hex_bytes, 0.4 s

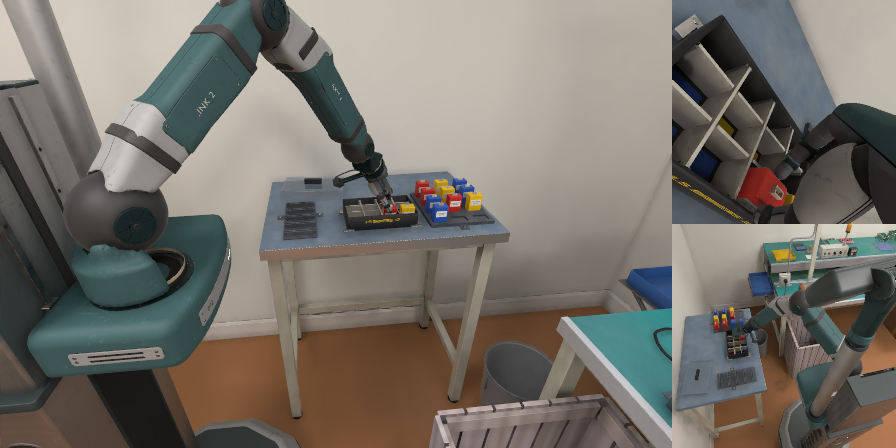R 135 438 870, 42 90 -11, 17 4 98, 16, tips 15 25 124, 15 69 126, 7 43 71. Base. Camera 497, -2 49 87, 100 3 0

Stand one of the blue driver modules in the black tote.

7E07BF6E780382080BC5A80B7CD80D8008358008017FE80D800800800
